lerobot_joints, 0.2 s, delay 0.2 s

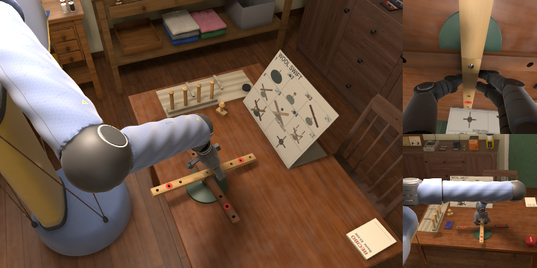R joints 68 69 -110 107 -33 -24 17, 635 -474 842, 32 7 -95, -16 99 2, 24, tips 0 -23 176, 15 23 177, -15 23 177. Torso joints 928. Base. Camera 339 -1143 1917, 21 61 -77, 95 -32 1
{"j1.pos": 68.4, "j2.pos": 69.4, "j3.pos": -110.3, "j4.pos": 107.2, "j5.pos": -33.2, "j6.pos": -24.3, "j7.pos": 16.7, "grip.pos": 15, "thumb_x.pos": 0.0, "thumb_y.pos": -23.5, "thumb_z.pos": 175.7, "index_x.pos": 15.2, "index_y.pos": 22.5, "index_z.pos": 177.2, "middle_x.pos": -15.2, "middle_y.pos": 22.7, "middle_z.pos": 177.3, "t1.pos": 928.2, "forward.pos": 0.0, "left.pos": 0.0, "turn_left.pos": 0.0}

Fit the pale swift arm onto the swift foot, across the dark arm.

{"j1.pos": 68.1, "j2.pos": 69.2, "j3.pos": -110.4, "j4.pos": 107.0, "j5.pos": -32.7, "j6.pos": -24.7, "j7.pos": 16.4, "grip.pos": 6, "thumb_x.pos": 0.0, "thumb_y.pos": 3.2, "thumb_z.pos": 163.7, "index_x.pos": 15.2, "index_y.pos": -0.2, "index_z.pos": 168.8, "middle_x.pos": -15.2, "middle_y.pos": 2.2, "middle_z.pos": 169.5, "t1.pos": 927.9, "forward.pos": 0.0, "left.pos": 0.0, "turn_left.pos": 0.0}
